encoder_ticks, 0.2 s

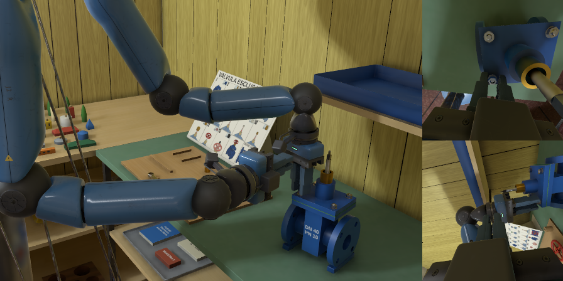R joints -7 -10 101 89 -40 2, 521 -16 1091, 68 73 0, 0 0 -100, 7. L joints -11 25 74 0 -97 43, 588 123 964, 4 0 -100, 54 -84 2, 19. Torso joints 820. Base. Camera 373 -938 1497, 0 93 -37, 100 1 2
1966,1933,3202,3056,1594,2067,7,1928,2334,2894,2044,945,2538,19,820,0,0,2048

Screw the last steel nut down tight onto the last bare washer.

1966,1933,3202,3056,1594,2067,9,1931,2334,2893,2048,944,2867,19,820,0,0,2048
